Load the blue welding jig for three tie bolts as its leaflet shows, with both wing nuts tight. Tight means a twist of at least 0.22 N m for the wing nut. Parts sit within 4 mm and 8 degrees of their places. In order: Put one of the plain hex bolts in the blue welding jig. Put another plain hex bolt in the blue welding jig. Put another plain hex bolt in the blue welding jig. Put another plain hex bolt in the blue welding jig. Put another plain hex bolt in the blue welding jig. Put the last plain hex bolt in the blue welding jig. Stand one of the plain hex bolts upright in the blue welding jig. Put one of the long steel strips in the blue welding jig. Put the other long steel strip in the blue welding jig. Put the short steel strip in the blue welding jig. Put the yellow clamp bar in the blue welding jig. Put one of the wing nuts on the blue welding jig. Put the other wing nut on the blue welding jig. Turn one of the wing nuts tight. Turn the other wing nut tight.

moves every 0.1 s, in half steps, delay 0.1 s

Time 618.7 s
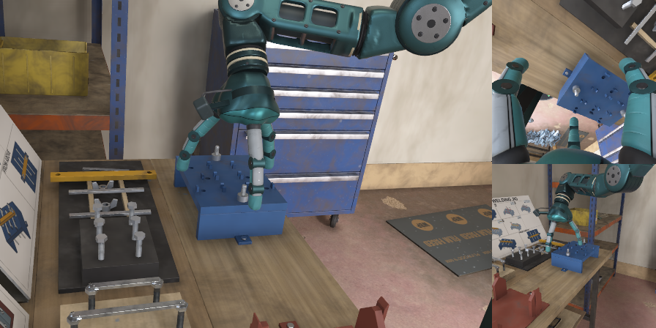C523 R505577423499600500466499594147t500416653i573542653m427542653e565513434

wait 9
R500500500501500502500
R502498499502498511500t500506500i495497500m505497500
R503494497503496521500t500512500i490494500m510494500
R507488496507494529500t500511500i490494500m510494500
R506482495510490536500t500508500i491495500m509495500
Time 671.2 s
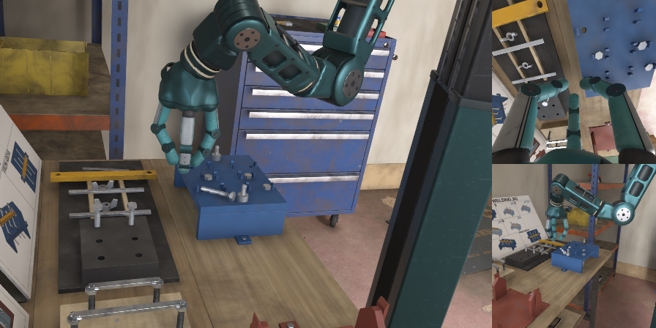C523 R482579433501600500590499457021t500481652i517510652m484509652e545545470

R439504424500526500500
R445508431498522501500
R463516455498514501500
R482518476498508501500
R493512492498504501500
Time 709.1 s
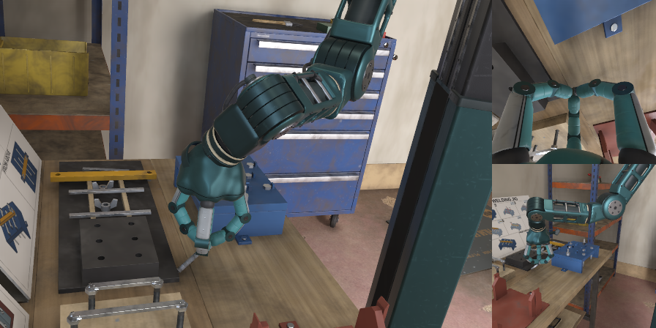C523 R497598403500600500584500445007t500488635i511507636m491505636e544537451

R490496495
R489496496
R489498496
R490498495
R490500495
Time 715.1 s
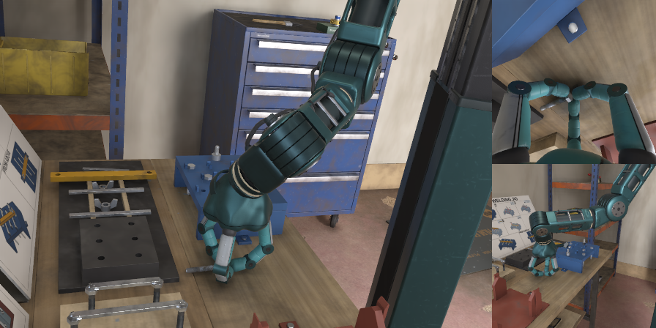C523 R507608403500600500571500430010t500483636i505503635m486508636e547538450

R496488498
R497492500
Rt500501500m501499500
hold
Ri499500500
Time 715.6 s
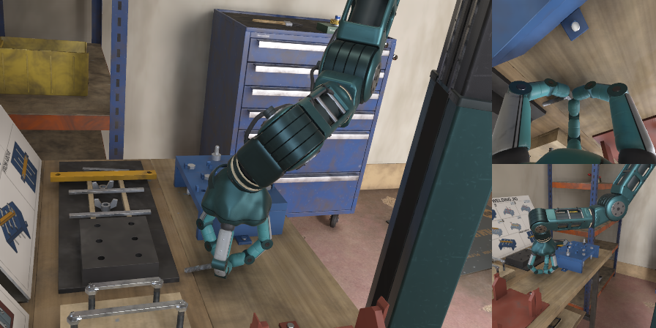C523 R506606403500600500571500430009t500484636i506503635m487508636e547538450

Rt500501499m502499499
R500504500t500502499
R500506500
R500506500
R500506500t500501500
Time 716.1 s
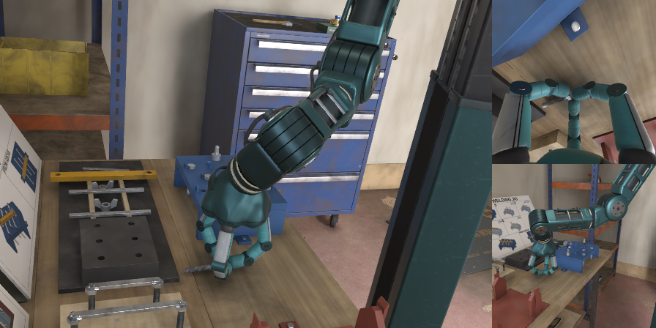C523 R506607403500600500571500430008t500484636i505503635m487508636e547538450

Rm501500500
Rt500499500i501500500m499500500
Rt500498500i501501500m499501500
Rt500497500i502501500m498501500
Rt500497500i504502500m497502500
Rt500494500i512507501m494503500
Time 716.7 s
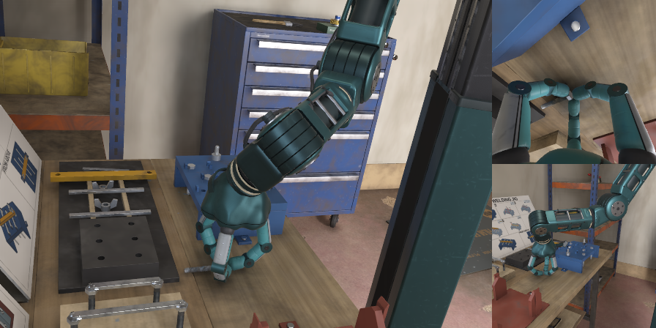C523 R506607403500600500571500430010t500482636i506503635m486508636e547538450

Rt500497500m496502500
Ri509505501
hold
hold
R500502500
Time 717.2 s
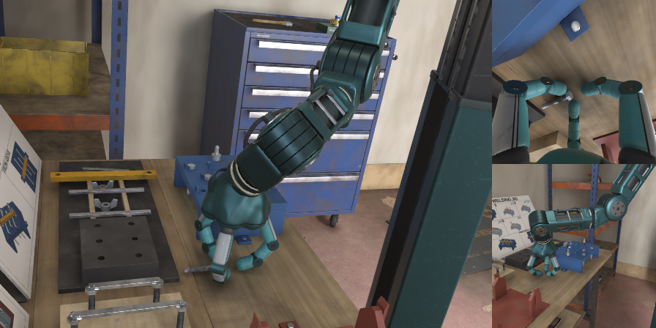C523 R506607403500600500571500430026t500478636i518510636m481511636e547538450

R500506500
R500506500
R500506500
hold
Rt500500501i500500501m500500501
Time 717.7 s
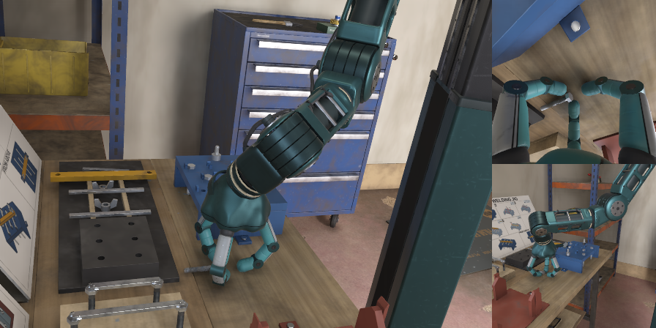C523 R506608403500600500571500430026t500478636i519511636m481511636e547538450

Rt500503501i498499501m502499501
Rt500505501i496498501m504498501
Rm504498500
Rt500504500i496498500m504498500
Rt500501499i498499499m502499499
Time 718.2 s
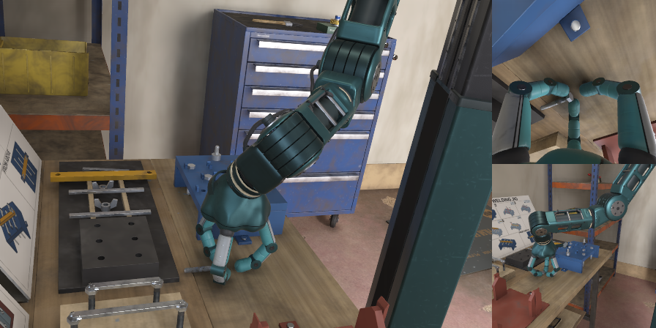C523 R506608403499600500571500430018t500483636i515509636m485509636e547538449

hold
R501504502t500501499i499499499m502499499
R501500502t500501500
R500494500
R500490500
R497486500
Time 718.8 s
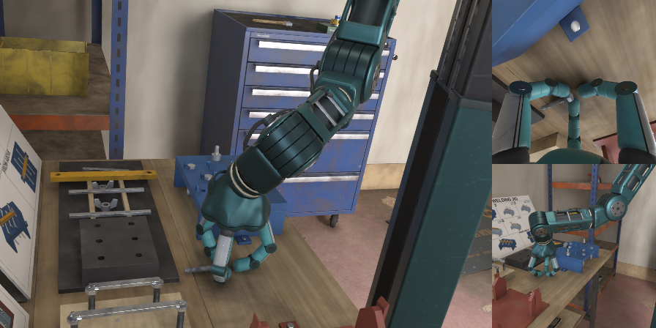C523 R506608403500600500571500430015t500484636i513508635m486508636e547538450

R497488500
R497490500
Rt500501500i499499500m501499500
R500496500t500501501i500500502m500500501
Rt500501500i499500500m501499500
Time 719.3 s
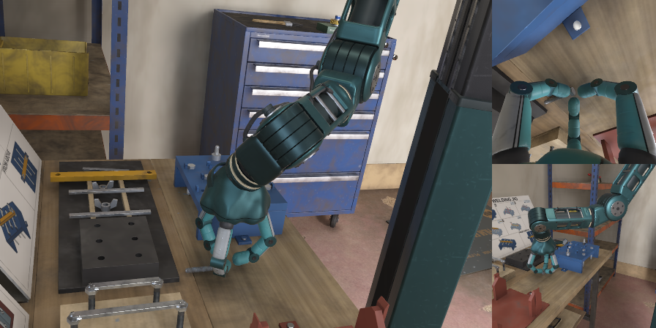C523 R506605403500600500571500430013t500485636i513507635m487508635e547538450

Rt500500501i500500501m500500501
Rt500497500i503502500m497502500
Rt500493500i506504500m494504500
Ri506503500m494503500
hold
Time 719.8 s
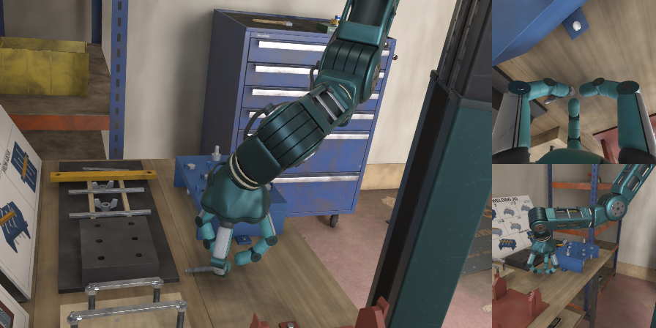C523 R506605403500600500571500430022t500480636i517510636m484510636e547538450

hold
hold
R500502500
R504504502
R507508502
R506510500
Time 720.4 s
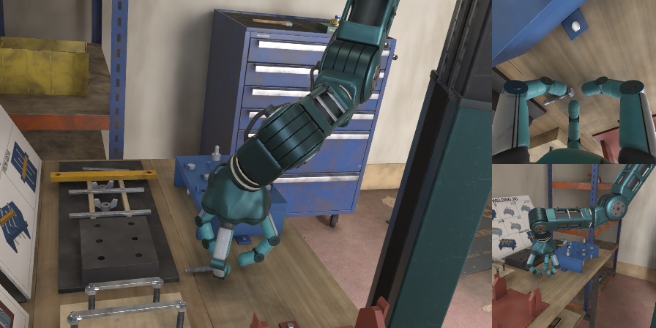C523 R506605403500600500571500430027t500478636i519511636m481511636e547538450

R503512500
R500512500
R500510500
hold
hold
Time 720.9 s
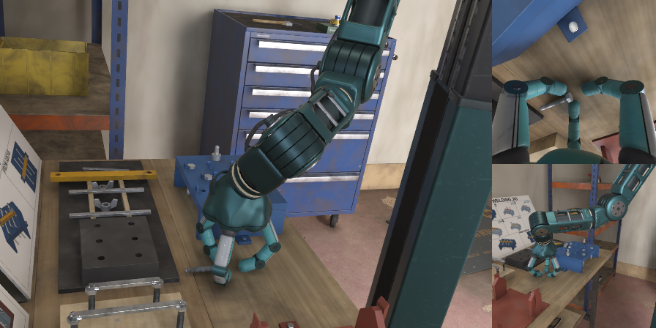C523 R507608403500600500571500430027t500478636i519511636m481511636e547538450

Rt500503501i498499501m502499501
Rt500505500i493496500m507496500
Rt500505500i494497500m504498500
Rt500504500m504497500
Rt500499500m501500500
Rt500499499i499500499m502499499
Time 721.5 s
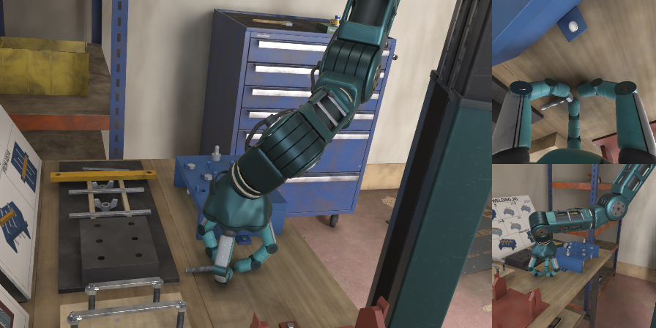C523 R507608403500600500571500430015t500483636i513508636m486508636e547538450

hold
R500496500t500501499i499499499m502499499
R498490501t500502500
R494486500
R493486498t500501500
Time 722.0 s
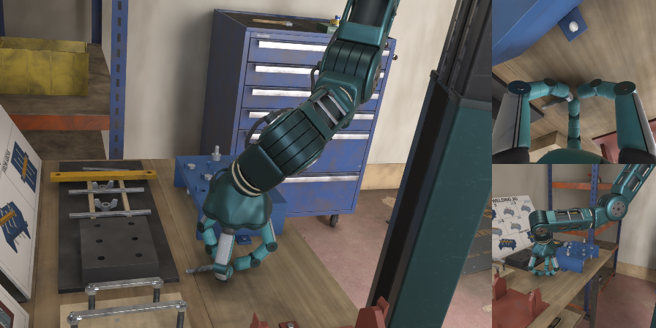C523 R507607403500600500571500430014t500483636i512507635m486508636e547538450

R492486497
R489488496m501499500
R489488496t500501501i500500502m501500501
R493488498t500500501i501500501m500500501
R494486500t500501500i499500500m501500500
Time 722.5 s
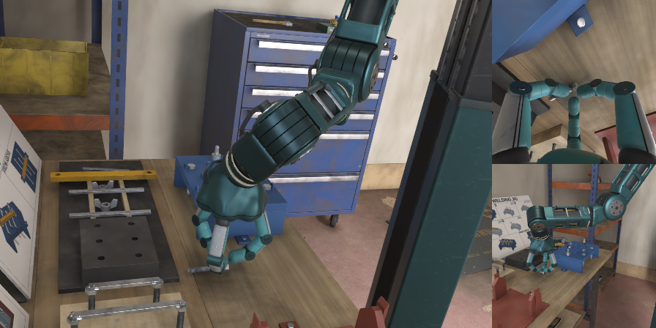C523 R504604403500600500571500430012t500484636i512507636m488507636e546537449

R494488500t500504500i498499500m502499500
R493488498t500501499i498499499m501499499
R492488497t500501500i499499500m501499500
R493492498t500501499i499499499m501499499
Rt500501500
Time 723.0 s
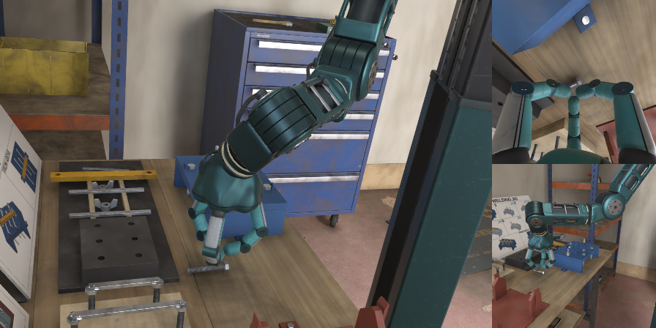C523 R502600402500600500571500430009t500486636i511506636m489506636e545537449

Rt500500501i500500501m500500501
R500498500501498502500t500500501i499500500m501500500
R504492499504484510500t500498500i502501500m498501500
R507484496504470520500t500494500i507504500m494504500
R509480498505458527500t500491500i510506501m490506501
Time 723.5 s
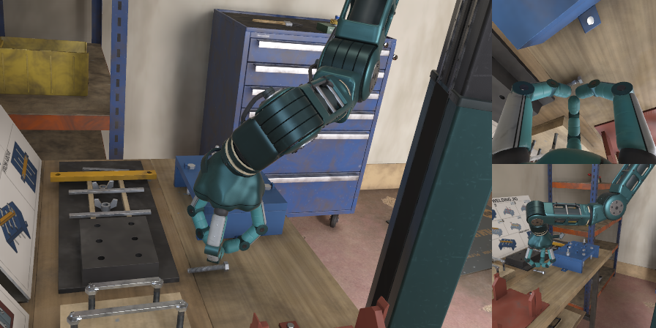C523 R503599402495600501576505436010t500485636i511506635m489506635e546537449

R510476499506452532500
R511476498508450533500t500496500
R510476496508448533500
R509476498508448533500
R509476498508450533500
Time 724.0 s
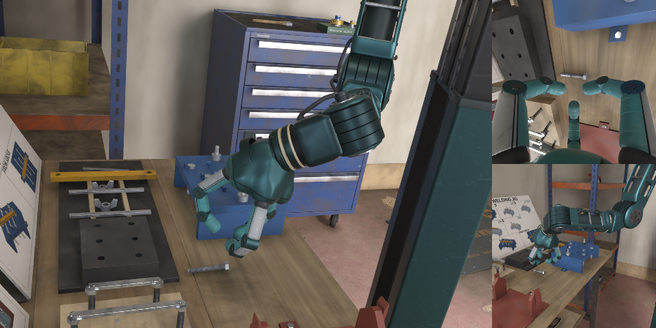C523 R504592401465594499591533477029t500477636i520512637m480512637e557544460

R509476498508450533500
R510478499506450532500
R508480501507454529500
R506482500505462524500
R502490499502478514500
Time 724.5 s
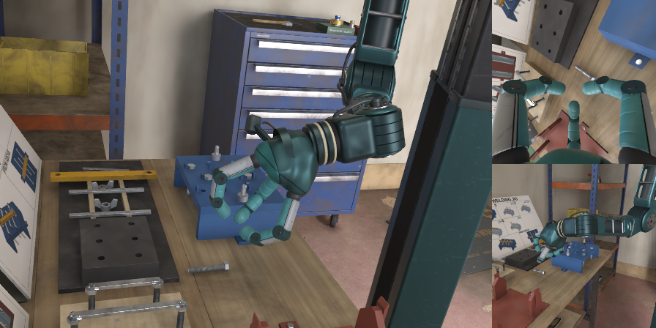C523 R506586400444581485579558519030t500477636i520512637m480512637e563549476

hold
hold
hold
hold
R501500502t500493506i506504506m494504506
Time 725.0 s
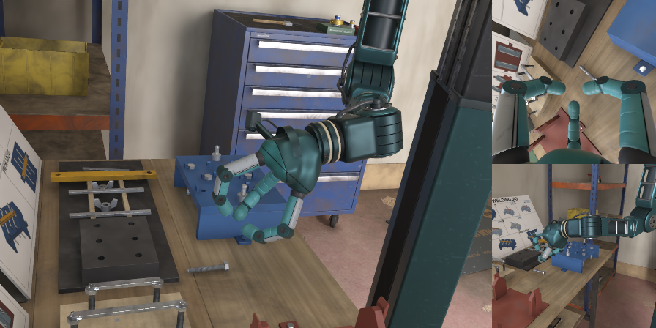C523 R506585400441579481575562524030t500477636i520512637m480512637e564550480

Rt500477515i522513516m478513516
Rt500456517i537522517m463522517
Rt500452509i543525508m457525508
Rt500468501i528516501m472516501
Rt500482497i517510497m483510497
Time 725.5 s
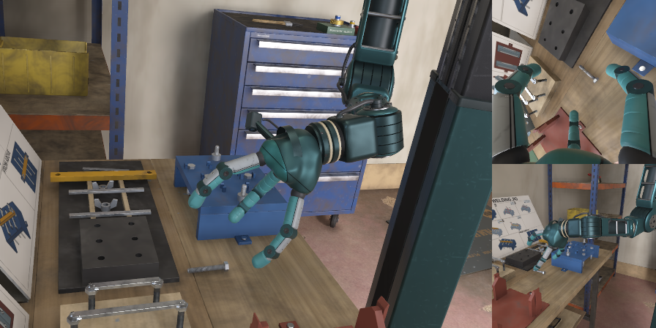C523 R506585400441579481575562524128t500427655i562536655m438536655e564550480

Rm493504498
Rt500496499
hold
hold
Rt500506500i497498500m502499500
Rt500512500i492496500m507496500
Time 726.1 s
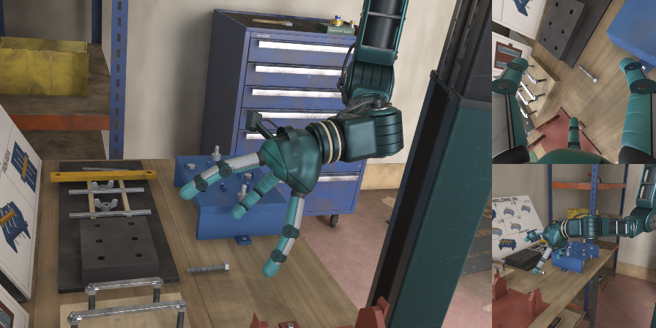C523 R506585400441579481575561524147t500416652i573542652m427542652e564550480

Rt500512500i489494500m510494500
Rt500509500i490494500m510494500
Rt500506500i490494500m510494500
Rt500504500i490494500m510494500
Rt500504500i490494500m510494500
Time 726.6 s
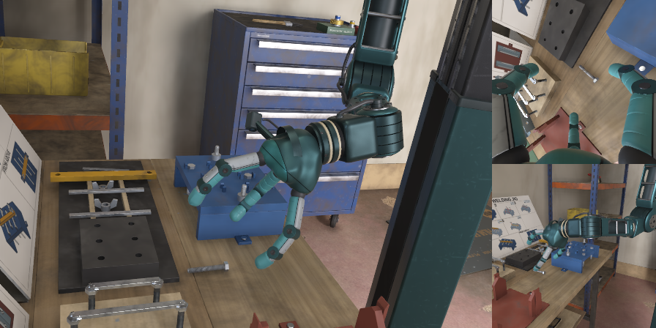C523 R506585400441579481575561524117t500432653i557533653m442533653e564550480

Rt500506500i490494500m510494500
Rt500508500i490494500m510494500
Rt500509500i490494500m510494500
Rt500509500i490494500m510494500
Rt500508500i490494500m510494500
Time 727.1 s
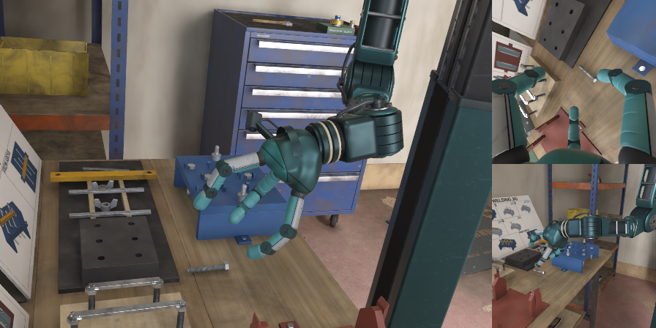C523 R506585400441579481575561524086t500443653i542524653m458525653e564550480

Rt500508500i490494500m511494500
Rt500510500i489494500m511494500
Rt500512500i489494500m511494500
Rt500512500i489494500m511494500
Rt500512500i489494500m511494500
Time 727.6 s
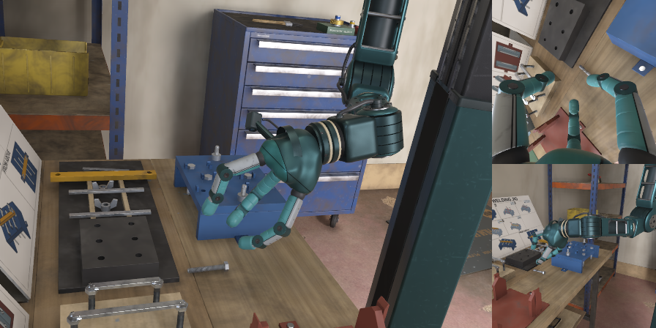C523 R506585400441579481575561524051t500459653i526515653m473515653e564550480

Rt500512500i489494500m511494500
Rt500512500i495497500m505497500
Rt500513500i496498500m505497500
Rt500507500i498499499m502499499
Rt500503498i493496497m507496497
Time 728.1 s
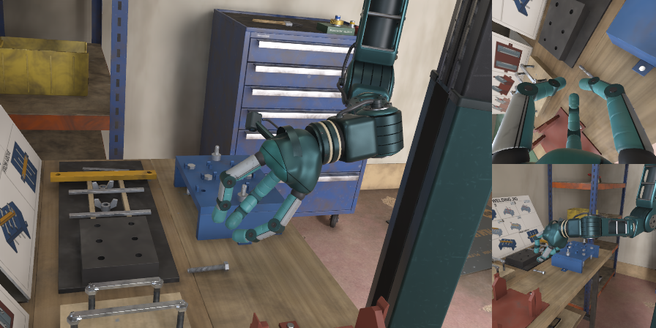C523 R506585400441579481575561524021t500478653i516509653m485509653e564550480

Rt500502500i499499500m501500500
Rt500502500i499499500m501499500
Rt500505499i497498498m504498498
Rt500501500i501501500m499501500
Rt500501500i499500500m500500499
R496510501t500503499i497498499m503498499
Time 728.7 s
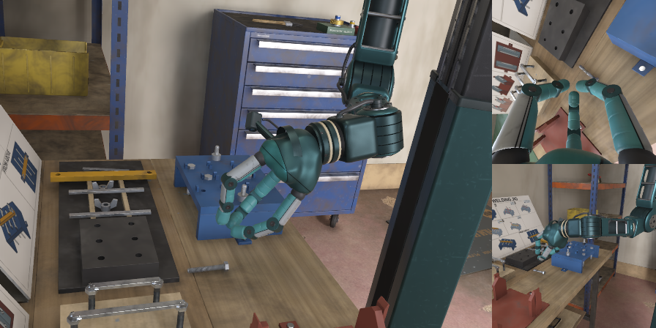C523 R506585400441579481575561524011t500483652i511506651m489506651e564550480

R490522504t500507497i492495496m508495496
R487532506t500500501i503502501m497502502
R484538509
R485538508
R488534508
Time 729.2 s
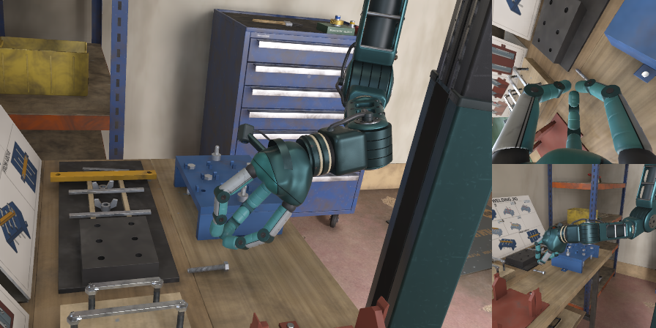C523 R503591401441579481575561524011t500485652i511507651m488507652e564550481

R493526504
R496520501
R500518500
R500518500
R500516500
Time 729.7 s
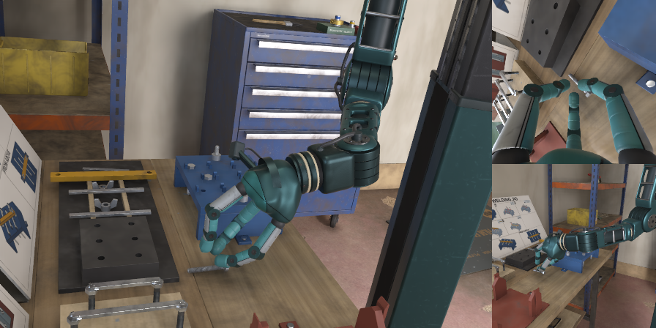C523 R501598402441579481575561524015t500484653i514508652m486508653e563550480

R500516500
R500518500
R500516500
hold
hold
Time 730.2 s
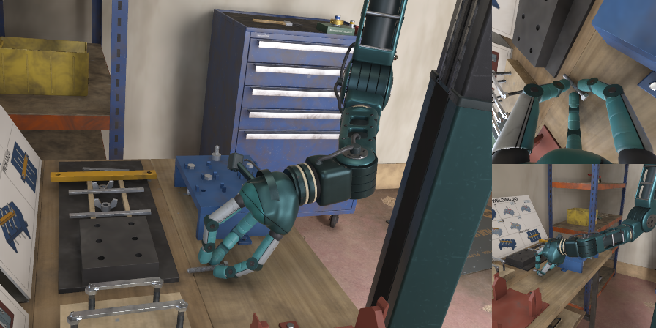C523 R501603402441579481575562524015t500484653i514508652m487508652e563549479

Rt500503500i498499500m502499500
Rt500505500i497498500m504498500
hold
Rt500502500i499500500m501499500
Rt500504498i495497498m505497498
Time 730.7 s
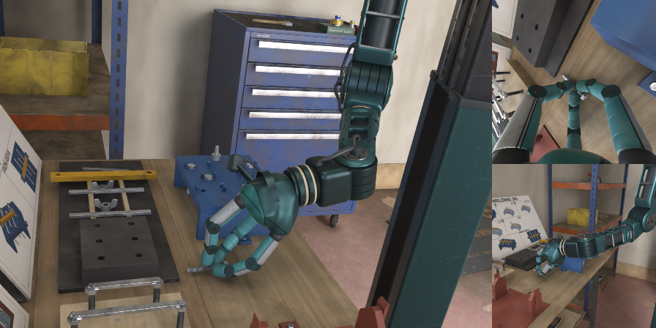C523 R501603402441579481575562524007t500488653i511506652m490506652e563549479

Rm505497497
Rt500504498i495497498
R500496500
R500490500
R497484500
R496480498t500500501i499499499m502499499
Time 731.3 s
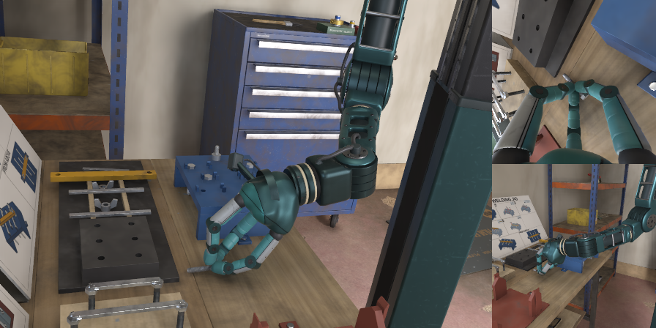C523 R501602402441579481575561524001t500492651i508505651m492505651e563549479

R495480497
R494482500t500499501i499500500m500500501
R496488498t500497501i501501502m499501502
hold
Ri501500501
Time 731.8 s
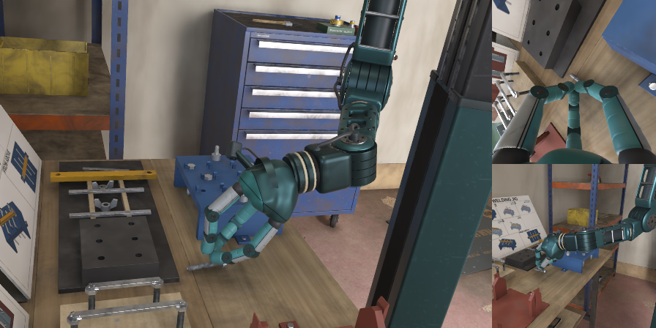C523 R500598402442579481575561524002t500491652i509505652m491505652e563550480

hold
R500498500500500497500t500497500i502501500m498501500
R500492497505496488500t500492500i507504500m493504500
R500482494512492474500t500488500i510506500m489506500
R501472492518488463500
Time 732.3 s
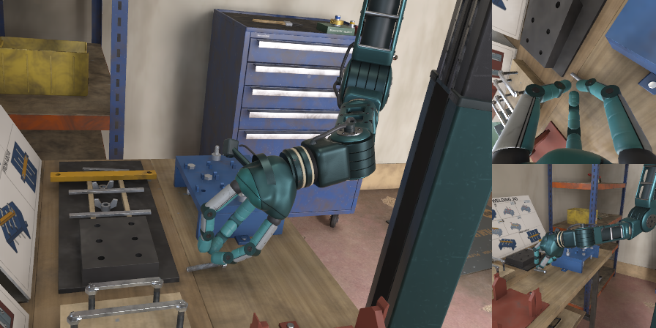C523 R500597401447583483579556527014t500484652i513508653m487507653e563550479

R501466489521484455500
R500462484522482449500
R501464486522480449500
R502470487518482457500
R502478490515486468500
